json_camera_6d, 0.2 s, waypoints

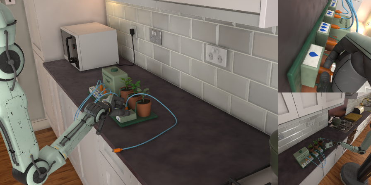R -53 85 1522, 83 16 53, -43 -41 80, 1, tips 22 42 128, 24 68 131, 8 55 75, -14 52 67. Base. Camera 711, -6 -92 -38
{"arm": {"position": [-0.053, 0.085, 1.522], "rotation": [-0.346, 0.896, 0.278, -0.430, -0.415, 0.802], "gripper": 0.001, "thumb": [0.022, 0.042, 0.128], "index": [0.024, 0.068, 0.131], "middle": [0.008, 0.055, 0.075], "ring": [-0.014, 0.052, 0.067]}, "base": [0.000, 0.000, 0.000]}

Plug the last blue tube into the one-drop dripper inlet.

{"arm": {"position": [-0.053, 0.093, 1.526], "rotation": [-0.338, 0.914, 0.226, -0.539, -0.385, 0.749], "gripper": 0.000, "thumb": [0.027, 0.061, 0.117], "index": [0.029, 0.049, 0.118], "middle": [0.008, 0.055, 0.075], "ring": [-0.014, 0.052, 0.067]}, "base": [0.000, 0.000, 0.000]}
